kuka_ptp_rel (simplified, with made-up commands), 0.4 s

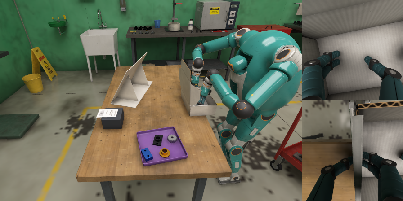R joints 62 43 -65 113 61 -90 -14, 386 -100 821, 9 1 -100, -6 100 0, 13, tips 0 -4 143, 12 26 145, -12 26 145. L joints 50 32 -55 118 37 -102 156, 387 66 822, 30 -1 -95, -18 -98 -5, 59, tips 0 38 145, 12 -38 147, -12 -39 146. Torso joints 483. Base. Camera 710 1049 1495, -1 -84 -54, -100 2 -2

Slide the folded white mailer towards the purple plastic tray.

R: PTP_REL {A1 0.26, A2 0.07, A3 0.23, A4 0.21, A5 0.37, A6 -0.32, A7 0.11}
R: GRIP(0.0)
L: GRIP(64.9)
L: SET_thumb({thumb_x 0.0, thumb_y 1.3, thumb_z -0.1})
